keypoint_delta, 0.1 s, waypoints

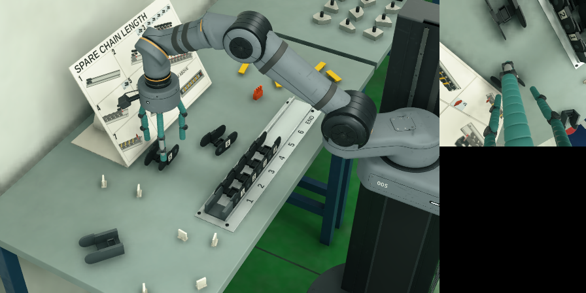R -146 1209 1357, 2 100 0, 87 -2 -49, 90. Base. Camera 1272, 0 67 74, 100 0 0

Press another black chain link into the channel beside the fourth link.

R499503501493499501501502497
